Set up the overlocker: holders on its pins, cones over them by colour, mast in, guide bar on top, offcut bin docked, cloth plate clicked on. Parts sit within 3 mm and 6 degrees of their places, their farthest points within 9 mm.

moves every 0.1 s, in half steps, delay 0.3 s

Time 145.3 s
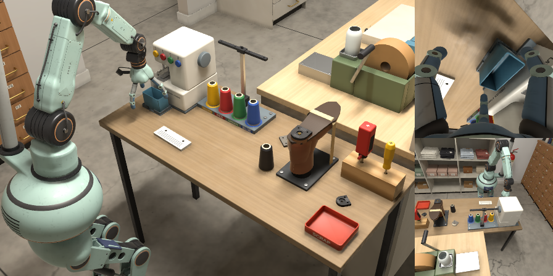C539 R420782672505600507562492578130t500427647i563537647m437537647e387660613

R520494469496464497500t500505500i491495500m509495500
R520498469496464497500t500506500i497498500m504498500
R520502469497464499500t500507500i497498500m503499500
R520504469497464499500t500499500i497498500m504498500
R520506469497464499500t500506500i486492499m514492499
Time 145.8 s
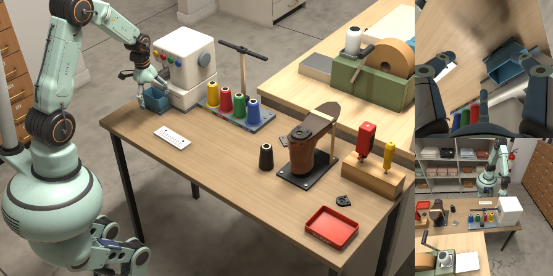C539 R425779664504600506536493593104t500437647i551530647m450529647e387658608

R520508469496464500500t500503500i499499500m500500499
R520510469496464500500t500508500i494497500m504497500
R520510469497464499500t500501500i506503500m493504500
R520510469497464499500
R521510471497464499500
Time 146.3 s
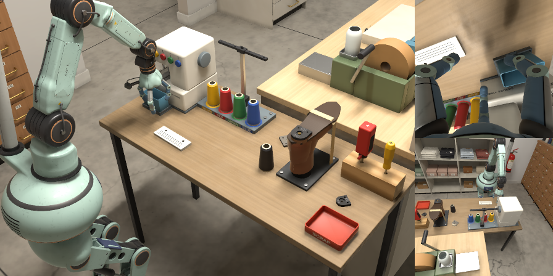C539 R430781656503600505503495600085t500444647i542524647m459524646e389657606

R521510471497464499500m498501500
R520510469497464499500t500499500
R519510468497464499500
R520512469497464499500
R520512469498464501500
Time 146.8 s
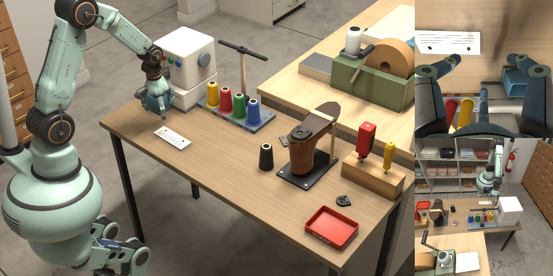C539 R436783648502600504469497595093t500446647i547527647m453527646e392658605

R520510469498464501500
R520510469497464499500
R520510469497462499500
R520510469498464501500
R522510468498464501500
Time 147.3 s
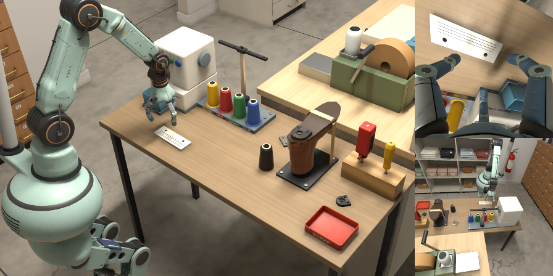C539 R441786639501600503439498579094t500445647i548527647m452527646e396659603

R520510469498464501500
R519510472498464501500
R520510469498464501500
R519510472500468500500
R515508477499474498500
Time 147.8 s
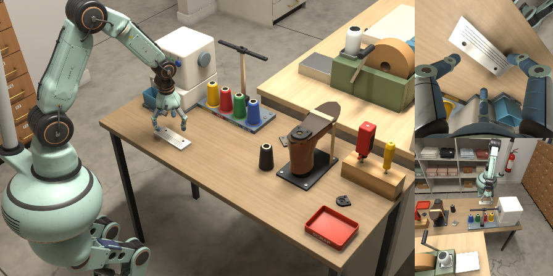C539 R447789631500600501415499553094t500445647i548527647m452527646e400660602

R511506483497480499500
R504502491498488501500
R502500499500496500500
R500500500
hold
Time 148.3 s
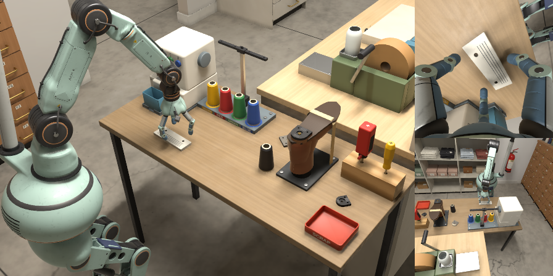C539 R452792624500600500404500528094t500445647i548527647m452527646e404662600

hold
hold
hold
R503512501
R506526504
R508538503
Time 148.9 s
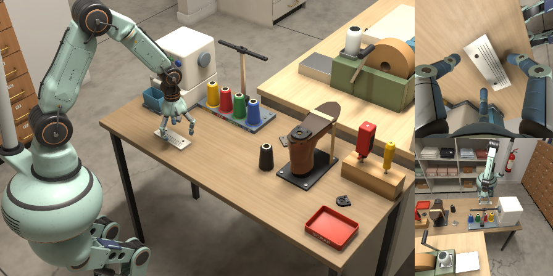C539 R452792623500600500404500526094t500445647i548527647m452527646e404662600

R505544502
R502538499
R500526500
R500514500
hold
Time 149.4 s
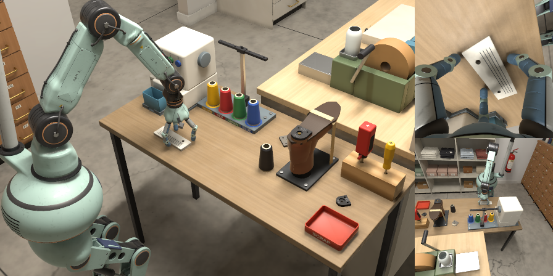C539 R453801624499600500404499526094t500445647i548527647m452527646e410667604

hold
R500502500i500501500
R500498500
hold
hold
hold
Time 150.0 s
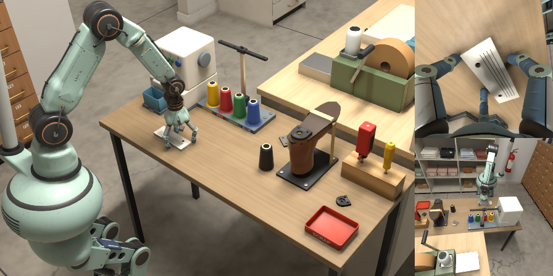C539 R453802624499600500404499526094t500445647i548527647m452527646e410668604

Rt500508500i488493500m507496500
hold
hold
Rt500503500i495497500
Rt500504499i493495499m503499500
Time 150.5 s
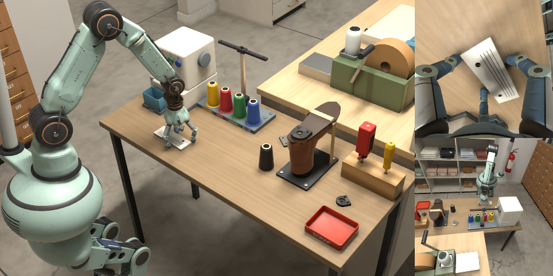C539 R453802624500600500404500526081t500451647i540523647m457525646e410668604

Rt500506499i490493499m505498501
Rt500507499i488492498m507498501
Rt500508499i486490497m508497500
R500500500i485490496m509497499
Rt500508499i485489496m510497498
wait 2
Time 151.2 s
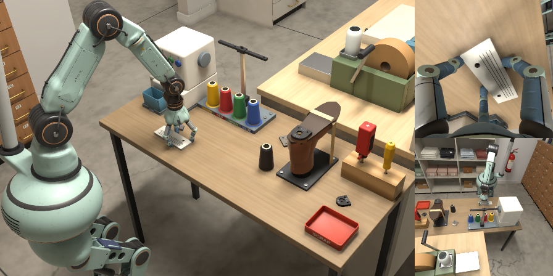C539 R453802624500600500404500526076t500453646i537522647m458523647e410668604

R497480504
R491460509500504500500
R474442524500514500500
R460434541500522500500
R450432551500528500500
R444434558500532500500
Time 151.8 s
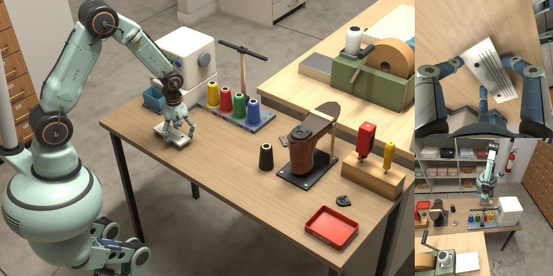C539 R451794627500600500405500531075t500453646i538521647m459522647e404663602

R441442564500534500500
R438454568500536500500
R437468570501536502500
R436480573501536502500
R438488572501538502500
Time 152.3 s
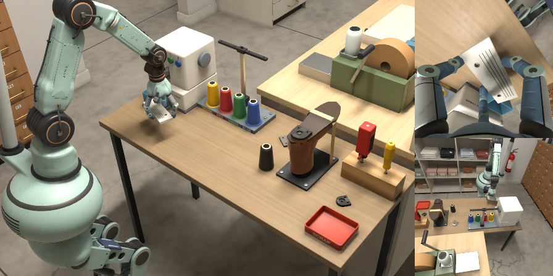C539 R437779641501600500416501555075t500453646i538521647m460522647e392656601

R441490573503538501500
R442490575503538501500
R443490574500536500500
R445492577500536500500
R449496580503536501500
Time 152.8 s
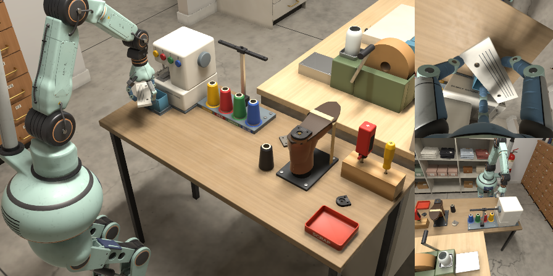C539 R418774662501600500443500582075t500453646i538521647m460522647e384656606

R453498583503538501500
R457500583501538502500
R464502588501536502500
R477504591502536499500
R495502588502536499500
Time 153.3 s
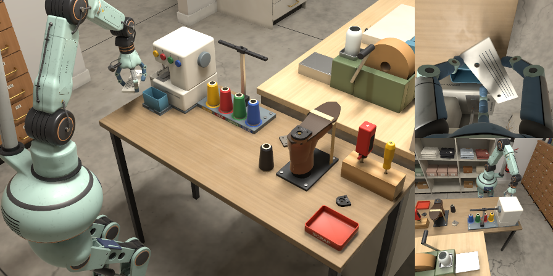C539 R406772682501600500471501596075t500453646i538521647m460522647e382659615

R512502586503538501500
R533502577503536501500
R545502567502532499500
R546500546502526499500
R537500528502518499500
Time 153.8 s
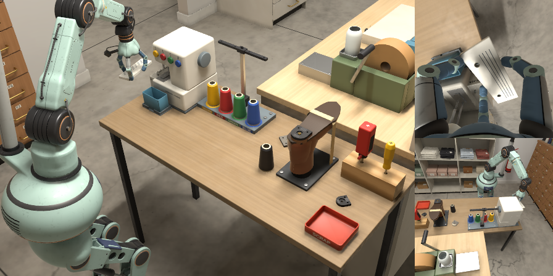C539 R404773706500600499506501600075t500453646i538521647m460522647e383670630

R521500514502510499500
R506500504
hold
hold
hold
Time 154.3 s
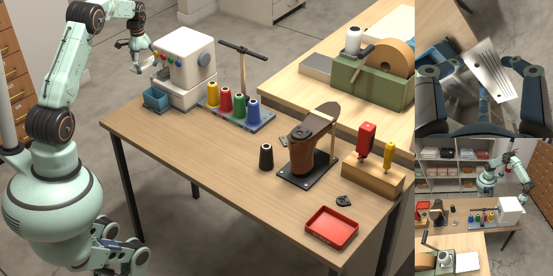C539 R413773715500600500523500597075t500453646i538521647m460522647e387681638

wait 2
R510502506494500492500
R521506514486500485500
R528510519480500479500
R534512518476500474500
R538510512475500473500
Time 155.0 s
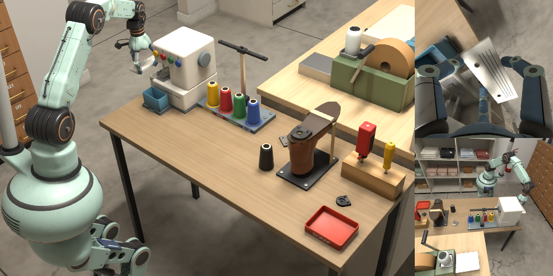C539 R415773715504600497523502597075t500453646i538521647m460522647e387684641

R537510506477498473500
R534506492485498483500
R531504482493500490500
R520502485
hold
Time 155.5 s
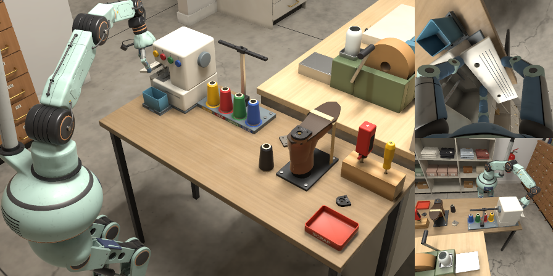C539 R423775718524594477525517595075t500453646i538521647m460522647e386699651

hold
hold
hold
hold
hold
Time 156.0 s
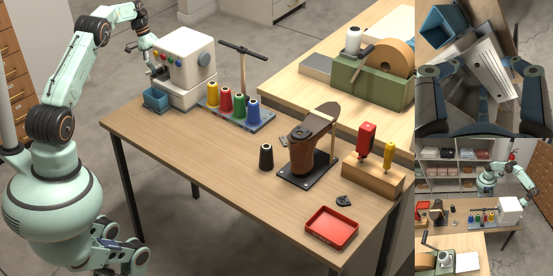C539 R428776716528593474526519595075t500453646i538521647m460522647e387699651

R503500496498500501500
R505500493
R508502494
R507504496
R506506499
R504506498
hold
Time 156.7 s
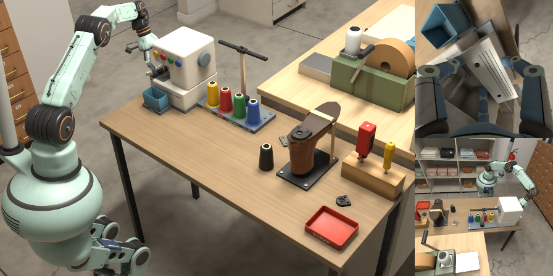C539 R429776715528592474526519595075t500453646i538521647m460522647e387699651

hold
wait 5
Rt500501500i499500500m500501500
Rt500499500i499500500m500500501
Rt500498500i501501500m498501500
R502502499500500500500t500496500i503501500m497502500
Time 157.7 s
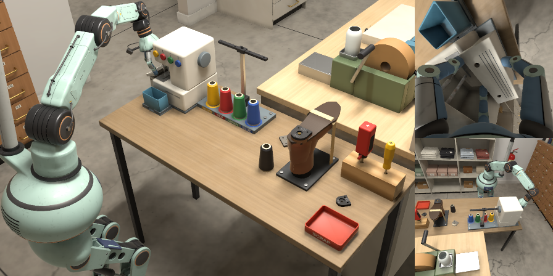C539 R429777714527593474525519595075t500453646i538521647m460522646e388699650

Rt500491500i509505500m493505500
R500500500i510506500m494505500
Rt500497500i506504500
Rm499501500
Ri499500500
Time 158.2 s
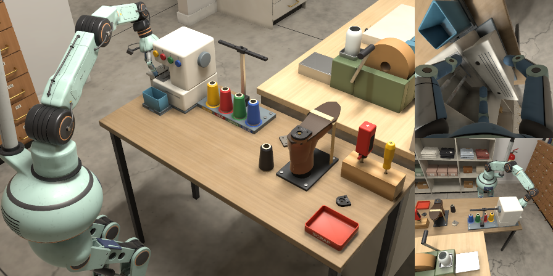C539 R430777714527593474525519595089t500446647i544525647m454525647e388699650

hold
R499500503
R492500515
R487502531
R493504544
R506506546
R507516532
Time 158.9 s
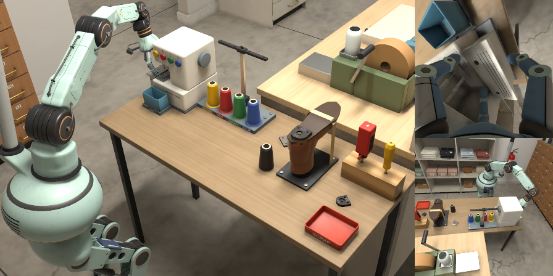C539 R429777716527593474525519595094t500445647i548527647m452527647e387701651

R505524513
R502524504m501502500
R503530501t500502500
R503538501
R503542501m502505501
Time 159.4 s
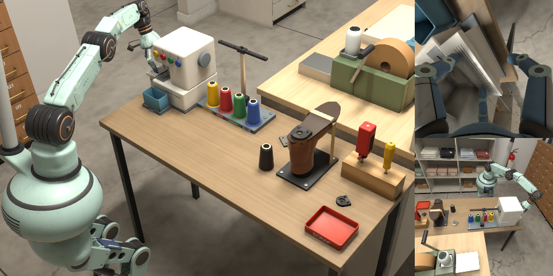C539 R429779725528593474525519595095t500444646i548527647m451524646e387719658

R503544501t500504501
Rm503506502
Rm504506502
Rt500504502
R505540502t500502502i501501500m504508503
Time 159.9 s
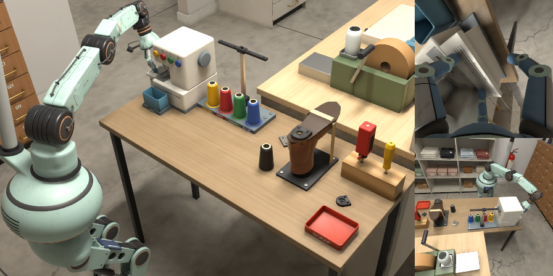C539 R429780724530592473525520595096t500444646i548527647m450524645e386722659

R505528504t500501502m504508503
R503510505m504509503
R490488507t500500501m504510502
R476466506m504511501
R455452500t500499500m503504500
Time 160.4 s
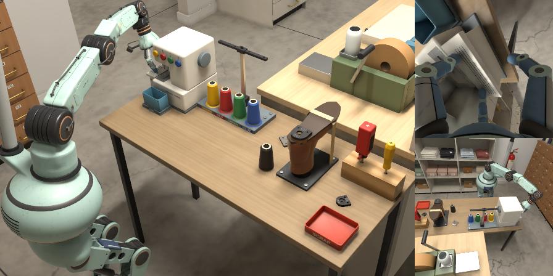C539 R428779724530591473525520595096t500445647i548528647m450525647e386722659

R439454495t500498499m499496499
R435458495m498494499
R436460497m497495499
R436460499
R442464496
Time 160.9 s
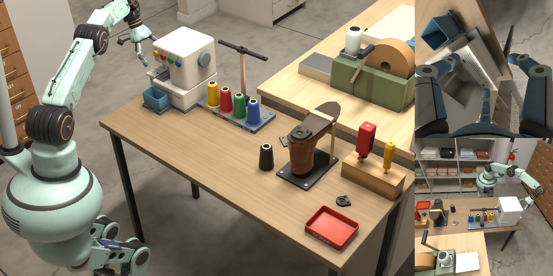C539 R416769724528593474525519595097t500443647i548528647m453531647e380707656

R451470496
R465478498
R482490500
R496498500
hold
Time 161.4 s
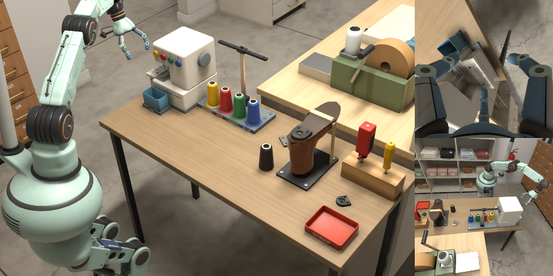C539 R402760724528593474525519595097t500443647i548528647m451529647e374699654

hold
hold
hold
hold
hold
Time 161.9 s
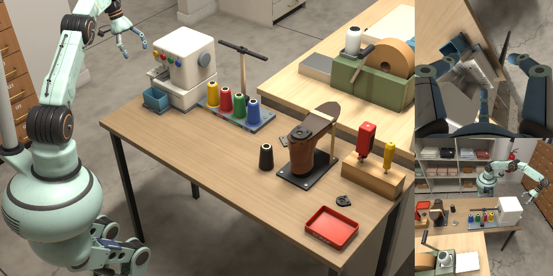C539 R401760724527593474525519595098t500443647i548528647m451529647e373699654

hold
hold
hold
hold
hold
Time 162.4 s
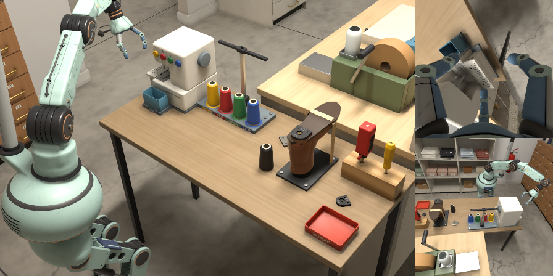C539 R401760724527593474525519595098t500443647i548528647m451529647e373699654

done
